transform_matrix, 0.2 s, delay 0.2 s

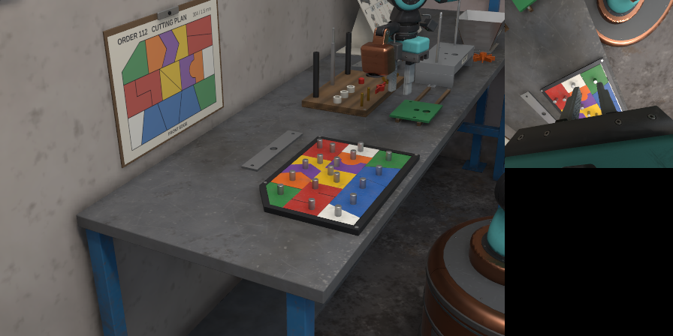R 386 149 957, 0 0 -100, -92 40 0, 30. Base. Camera 187 1612 1465, 33 -84 -44, -94 -35 -4
matrix: -0.403 -0.915 -0.004 0.386 -0.915 0.403 0.001 0.149 0.001 0.004 -1.000 0.957; gripper: 0.030
base: 0.000 0.000 0.000

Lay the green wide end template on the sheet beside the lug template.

done
